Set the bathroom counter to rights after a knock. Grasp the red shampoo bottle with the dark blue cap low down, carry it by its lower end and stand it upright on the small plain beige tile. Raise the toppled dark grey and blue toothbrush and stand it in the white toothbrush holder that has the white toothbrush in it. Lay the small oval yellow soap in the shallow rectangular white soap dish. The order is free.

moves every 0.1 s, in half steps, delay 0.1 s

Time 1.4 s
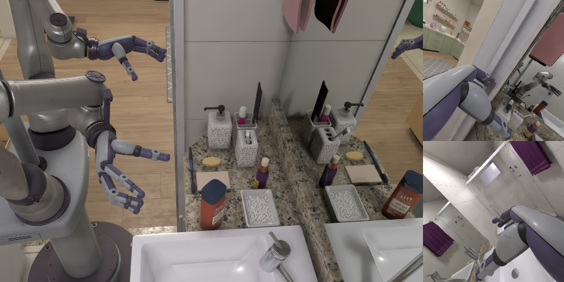C545 R479644363593515467469486406106t516488636i528615637m506616638r482616634 L463654477580536452444514418106t517512636i528385637m505384638r482384634

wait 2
Rr501490502
Rr504459498
Rr506431479
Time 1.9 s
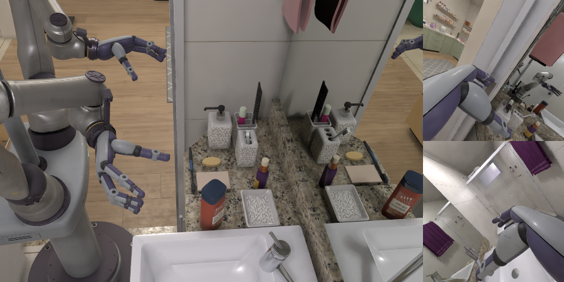C545 R479644363593515467469486406106t516488636i528615637m505616638r483614634 L463654477580536452444514418106t517512636i528385637m506384638r482384634

Rr505431459
Rr503459464 L500500500
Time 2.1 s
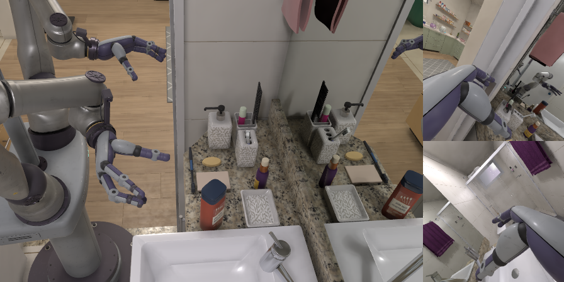C545 R479644363593515467469486406106t516488636i528615637m506616638r486575632 L463654477580536452444514418106t517512636i528385637m506384638r482384634

Rr501483474
Rr500495488
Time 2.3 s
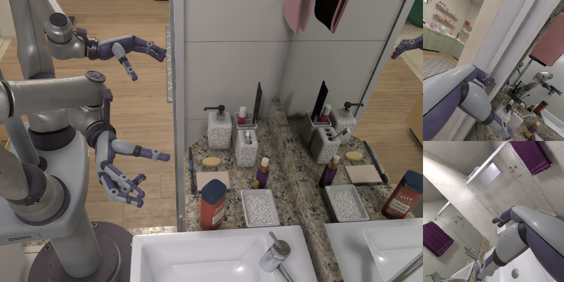C545 R479644363593515467469486406106t516488636i528615637m506616638r489536602 L463654477580536452444514418106t517512636i528385637m505384638r482384634

Rr500497492
R501502504499498503500t500506501i499494501m500494500
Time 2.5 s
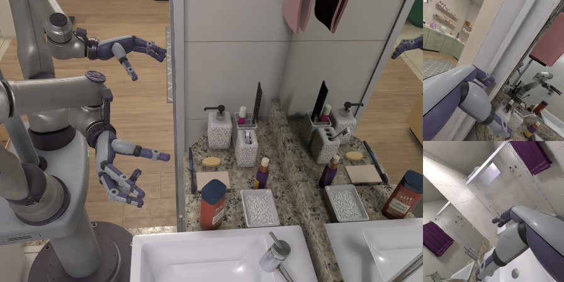C545 R479644363593515467469486406106t516488636i528615637m506616638r489532592 L463654477580536452444514418106t517512636i528385637m506384638r482384634

R504508509497494508500t500511501i499489501m500488500
R508516520493486516500t500512501i499488500m500488500
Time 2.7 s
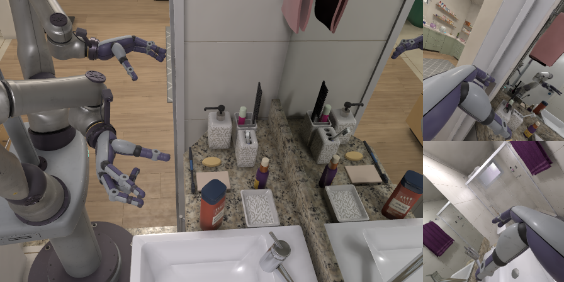C545 R479645363593516468470485406106t517489636i528613638m506615638r489531589 L463654477580536452444514418106t517512636i528385637m506384638r482384634

R513526532491478525500t500512500i499490500m500488500
R517534543487472533500t500511500i499490500m500488500
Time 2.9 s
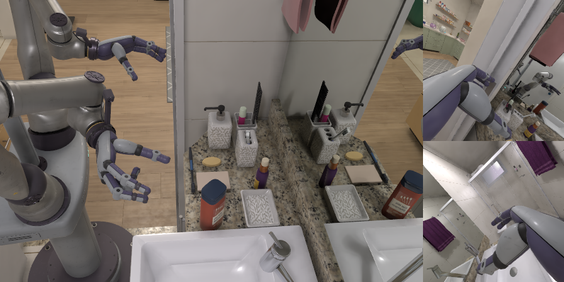C545 R480646365594520472475482405091t517498637i527604638m506605638r489531588 L463654477580536452444514418106t517512636i528385637m506384638r482384634

R520540550483468539500t500512500i499489500m500488500
R521544556482464542500t500512500i499490500m500488500
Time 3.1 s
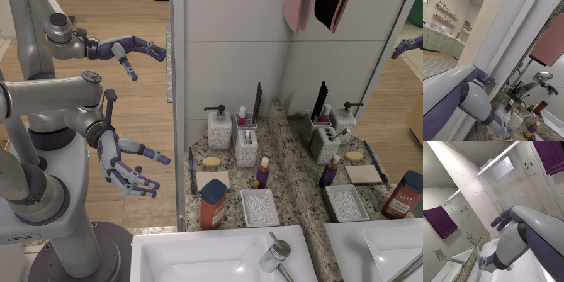C545 R482651370593530480487475404078t517505637i527599638m505599638r489531588 L463654477580536452444514418106t517512636i528385637m505384638r482384634

R521546558482462540500t500511500i499490500m500488500
R522546560482462540500t500510500i499489500m500488500
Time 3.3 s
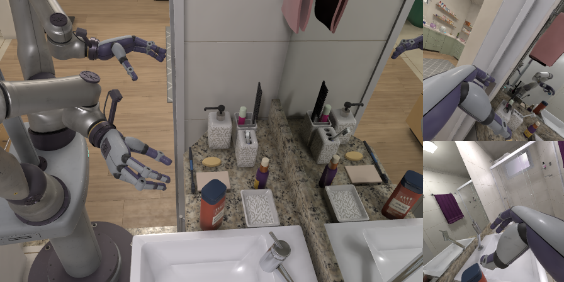C545 R484656376589544489504468405063t517512637i526592638m506591638r489531588 L463654477580536452444514418106t517512636i528385637m505384638r482384634

R522548560480462541500t500509500i499488500m500488500
R520548561479460539500t500509500i499487500m500490500
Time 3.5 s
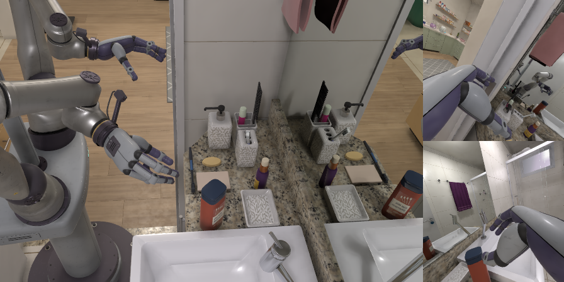C545 R486662383583556497522463410050t517518637i526585638m505583638r489531588 L463654477580536452444514418106t517512636i528385637m505384638r482384634

R521548563479460539500t500509500i499493500m500495500
R519548563480460536500t500502499i500496499m500497499
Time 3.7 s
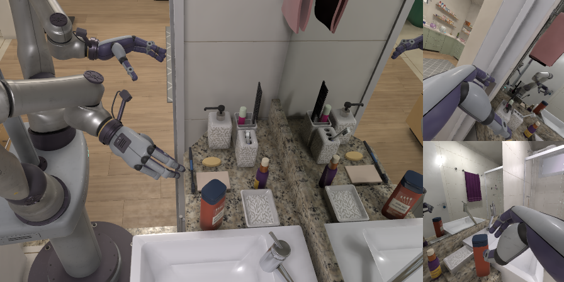C545 R488668390573568504541461417037t517523637i525577638m505576638r489531588 L463654477580536452444514418106t517512636i528385637m505384638r482384634

R521552567480458536500t501513496i499491497m500491497r500499496
R520554565479456534500t500502500i500499500m500499500r500499500
